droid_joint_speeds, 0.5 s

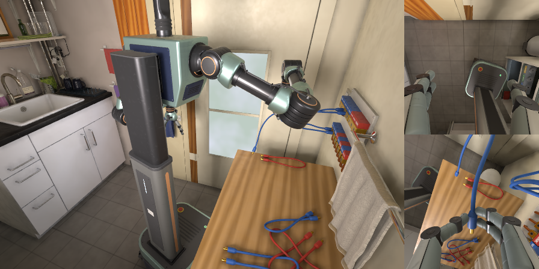R joints 3 68 121 72 -103 73, 391 -410 1083, 0 0 -100, 72 -70 0, 10, tips 0 -13 143, 12 14 146, -12 15 146. L joints -27 6 122 5 -95 107, 272 255 838, 0 0 -100, 25 -97 0, 126, tips 0 75 145, 12 -74 147, -12 -74 147. Torso joints 825. Base. Camera -557 -667 1523, 67 54 -51, 62 -79 -2

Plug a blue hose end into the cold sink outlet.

[0.00, 0.00, 0.00, 0.00, 0.00, 0.00, 1.00, 0.000, 0.000, 0.000, 0.000, 0.000, 0.000, 0.000, 0.000, 0.000, 0.00, 0.00, 0.00, 0.00, 0.00, 0.00, 0.00, 0.000, 0.000, 0.000, 0.000, 0.000, 0.000, 0.000, 0.000, 0.000, 0.000, 0.000, 0.000, 0.000]
